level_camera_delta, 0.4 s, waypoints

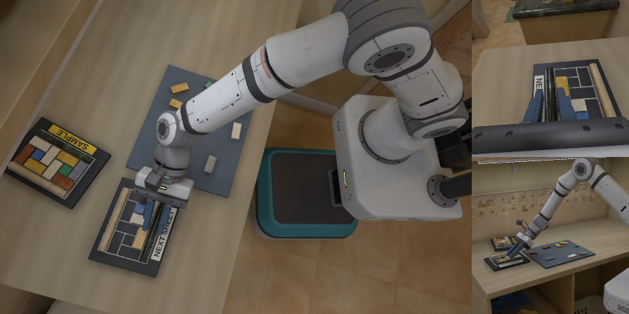R -67 683 65, -20 61 -77, -97 0 26, 21. Camera 733, 15 94 32, 99 -16 0

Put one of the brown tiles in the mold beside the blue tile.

R501481516507476511512
